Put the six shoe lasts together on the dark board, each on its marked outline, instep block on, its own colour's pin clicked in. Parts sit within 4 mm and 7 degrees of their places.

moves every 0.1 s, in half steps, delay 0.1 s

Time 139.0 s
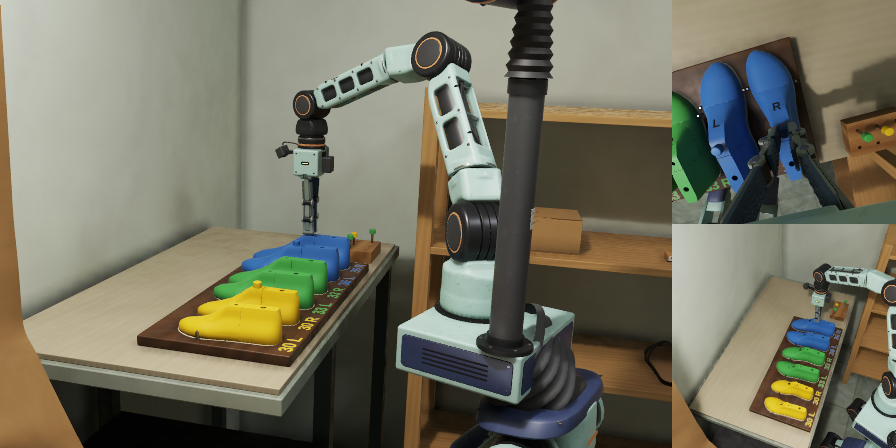C512 R486591669501600500528500596014e548493613

hold
R500498500500500500513
R500502500
hold
R500500500
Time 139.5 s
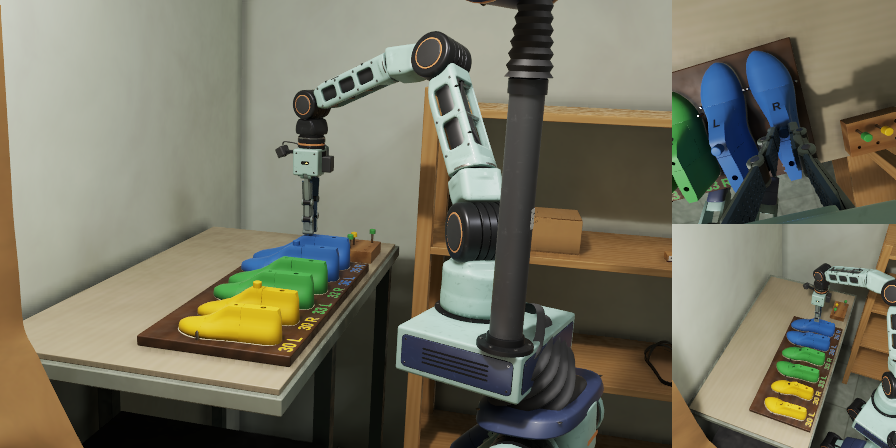C512 R486591669501600500528499596021e548493613

R500494500
R500488500
R502474500
R509464509
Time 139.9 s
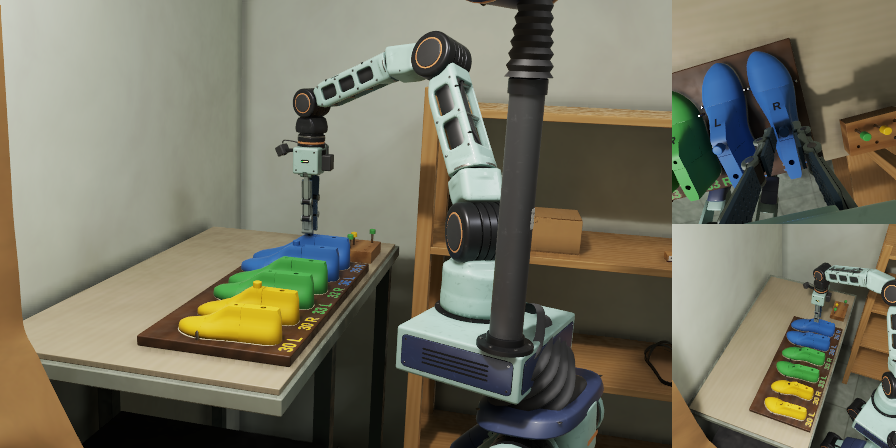C512 R486590669501600500528500596027e548493613

R535470541
R560486573
R575510588e531524543
R573528586
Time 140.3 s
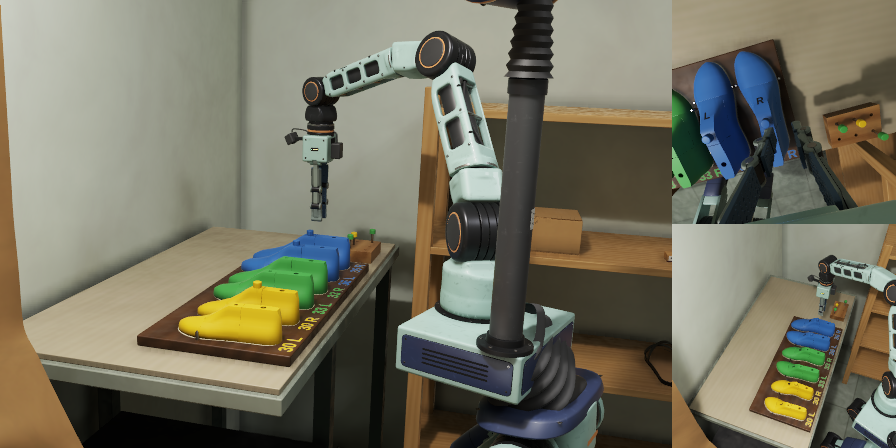C512 R493584677501600500528499596027e551494614

R569536582
R557532569500500500500
R538522547
R524512528
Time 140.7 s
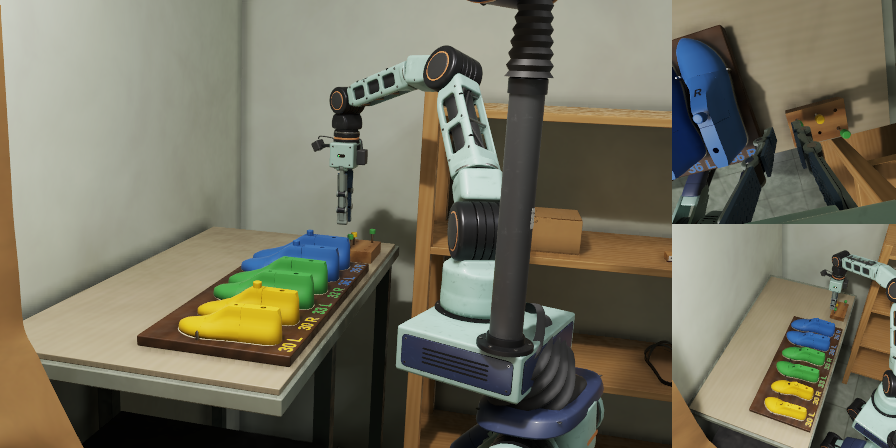C512 R508590694500600499527500596027e556501624

R511504513
hold
hold
hold
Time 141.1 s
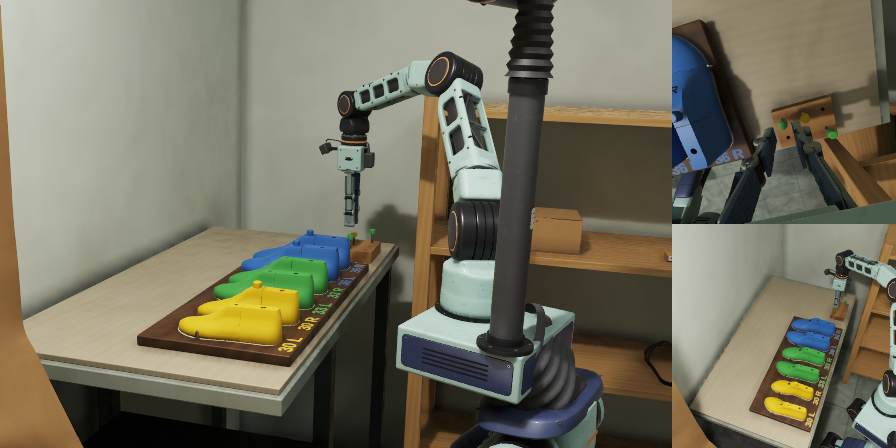C512 R511592698500600500528500596027e557503626

R498518498
R498536498
R498540498
R500530498500500502473
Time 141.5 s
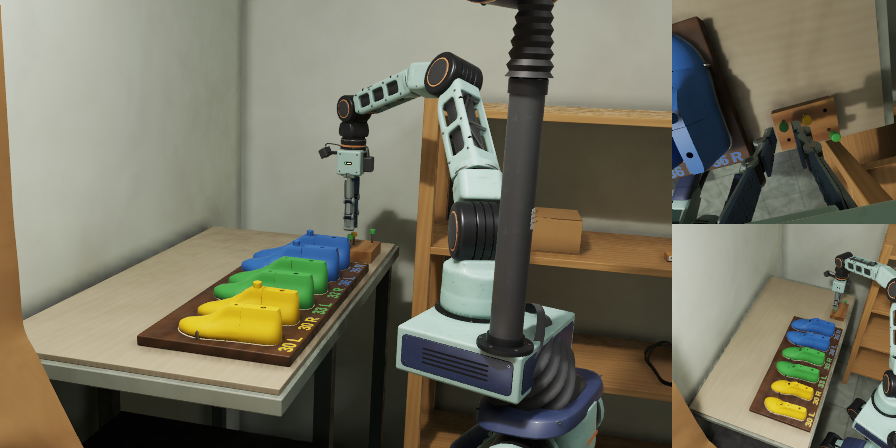C512 R511596698500600500527500596027e557503627

R500516498
R500506502
hold
hold
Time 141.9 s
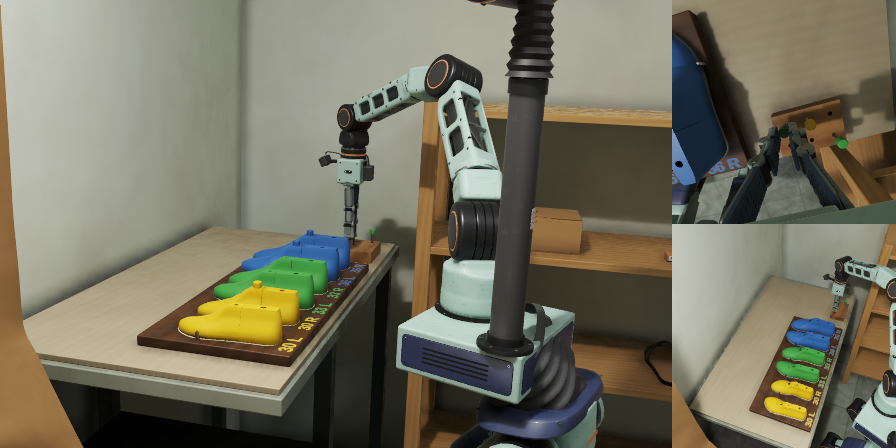C512 R511600698500600500527500596014e557504628

hold
R500498500
R500482500
R500456498
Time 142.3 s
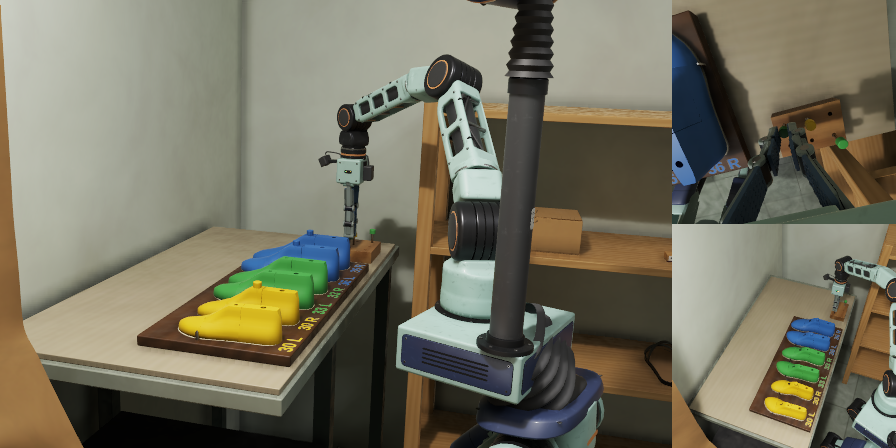C512 R511600698500600500527501596014e557504628

R497424492
R492404477
R478410446500500498500
R463432415
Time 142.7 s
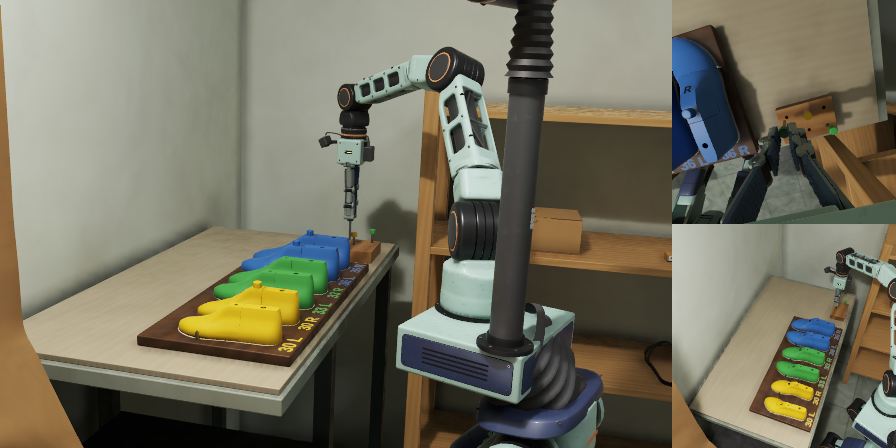C512 R510585696499600500528500596014e557499623

R455456394e500452430
R453476386e502458432
R451490384
R451498384
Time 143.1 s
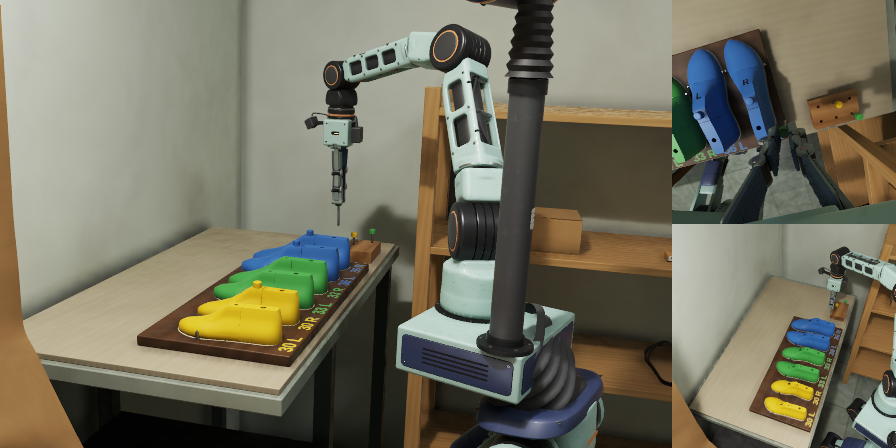C512 R501574674500600501528499596014e557489607

R451500384
R451500384
R451500384
R451500386
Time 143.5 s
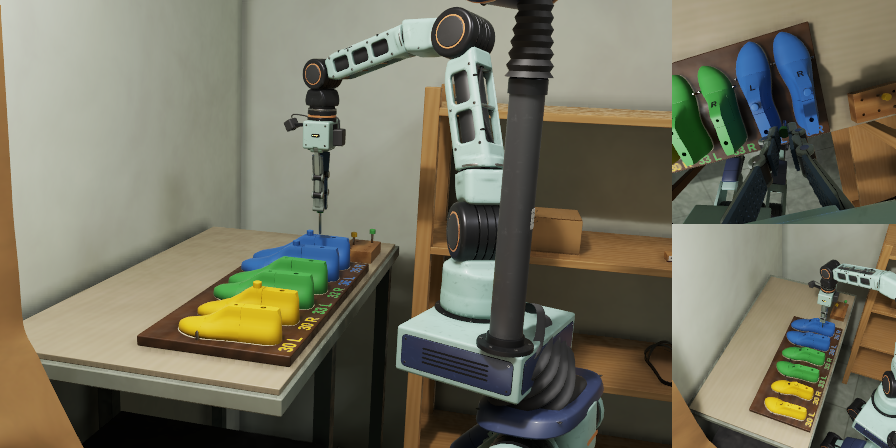C512 R490574648500600501528499596014e554482592

R452500382
R451502386
R451502386
R453500388
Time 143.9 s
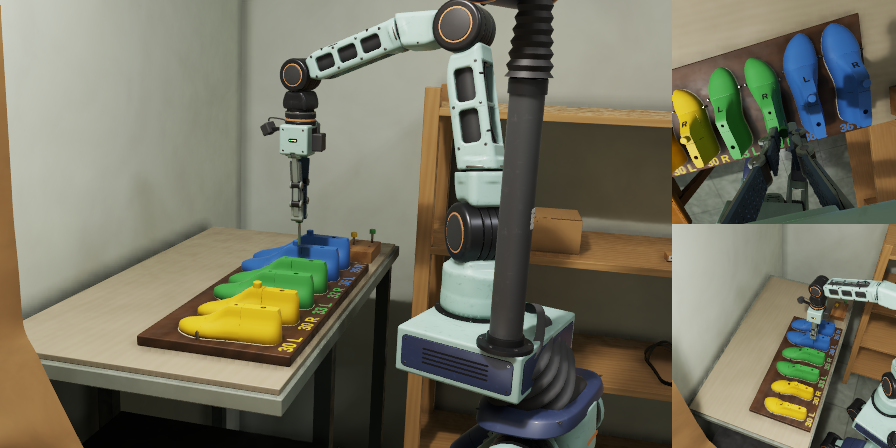C512 R479574623501600501528499596014e553479581

R457498394
R463500413
R473502438498500502500
R485500465e498500504
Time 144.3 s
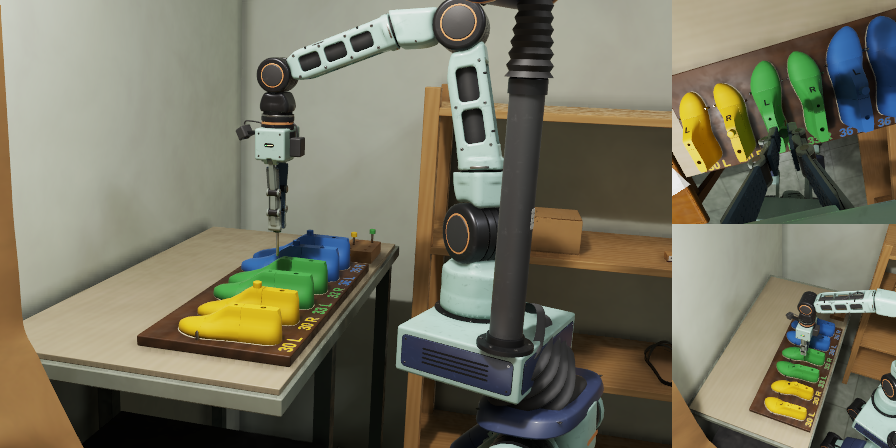C512 R470574600501600501528499596014e550479577

R493500483
hold
hold
hold
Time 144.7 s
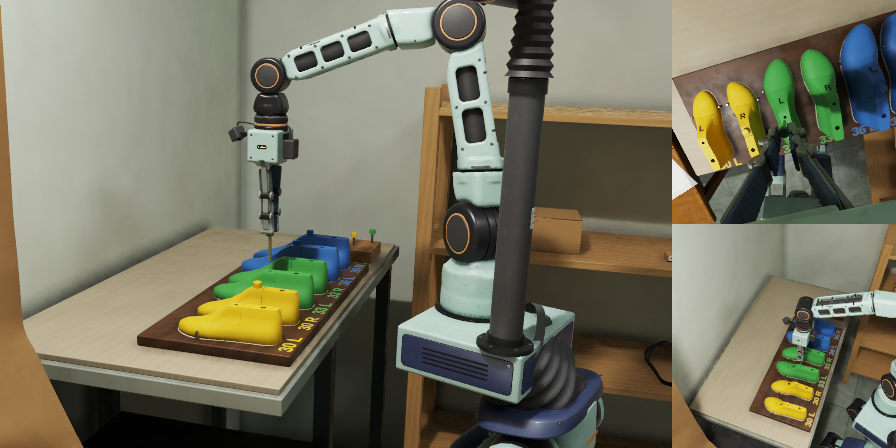C512 R467574595500600500528500596014e550479577

hold
R502512502500500504500
R502522502500500506500
R502524502
R500522500
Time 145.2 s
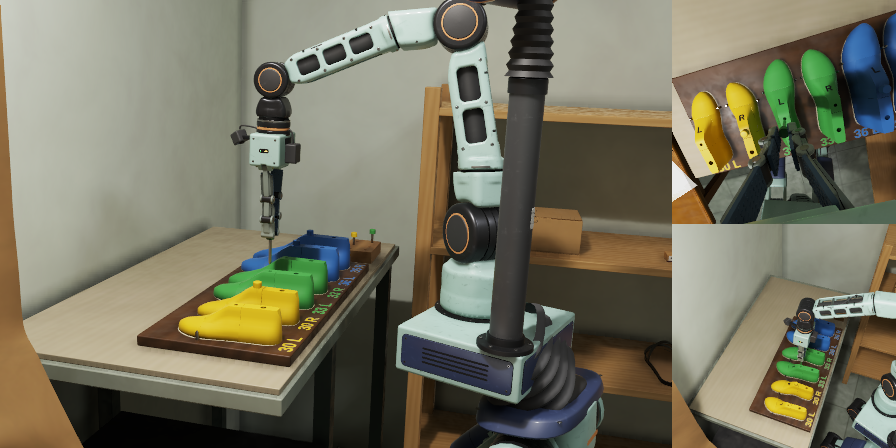C512 R468576595498600499528501596014e551479577

R500520500
R500516500
R500508500
hold
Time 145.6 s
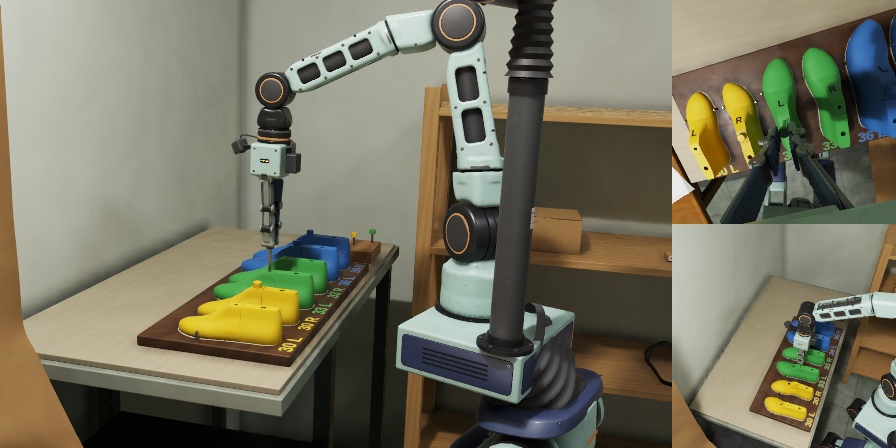C512 R468581595498600499528501596014e550479578

hold
R500514500
R500528500
R500530502
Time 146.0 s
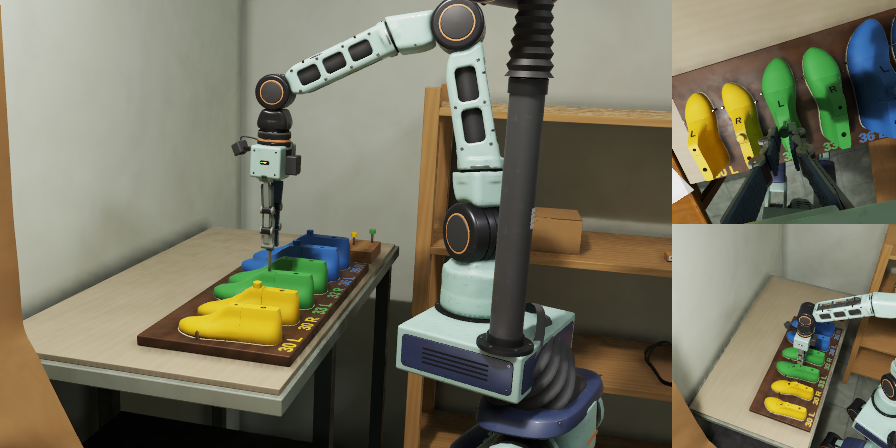C512 R468582595498600500528501596014e549479579

R500526500
R500530500
R500530500
R502536500
